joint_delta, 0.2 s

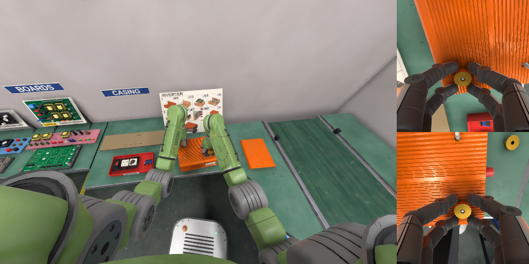R joints -24 -4 66 43 131 132 -131, 500 -12 923, 0 0 -100, 29 -96 0, 12, tips 19 -14 147, 18 14 146, -18 14 147, -18 -14 147. L joints -5 18 15 84 109 160 121, 542 160 922, 0 0 -100, -99 -12 0, 13, tips 18 14 147, 18 -14 147, -18 -14 146, -18 14 146. Torso joints 764. Base. Head 7 52. Camera 109 10 1604, 61 7 -79, 12 -99 0

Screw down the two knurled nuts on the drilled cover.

R501479579410536445278490t500505500i500495500m500495500r500505500 L499525447535483518745488t500494499i500506499m500505500r500495500 B500500500
